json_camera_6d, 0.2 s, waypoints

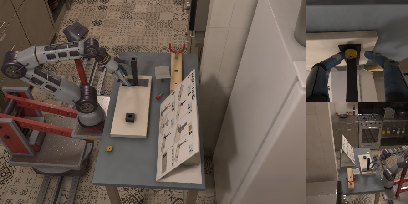R -137 -140 1509, 64 48 59, 3 -79 61, 42, tips 17 -33 149, 18 25 147, -18 74 147, -18 -74 146. Base. Camera 1121, -2 -65 -76
{"arm": {"position": [-0.137, -0.140, 1.509], "rotation": [-0.765, 0.373, 0.525, 0.033, -0.792, 0.610], "gripper": 0.042, "thumb": [0.017, -0.033, 0.149], "index": [0.018, 0.025, 0.147], "middle": [-0.018, 0.074, 0.147], "ring": [-0.018, -0.074, 0.146]}, "base": [0.000, 0.000, 0.000]}

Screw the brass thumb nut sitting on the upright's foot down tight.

{"arm": {"position": [-0.149, -0.133, 1.504], "rotation": [-0.767, 0.367, 0.526, 0.059, -0.777, 0.627], "gripper": 0.032, "thumb": [0.019, -0.025, 0.147], "index": [0.018, 0.025, 0.147], "middle": [-0.018, 0.074, 0.147], "ring": [-0.018, -0.073, 0.147]}, "base": [0.000, -0.001, 0.001]}
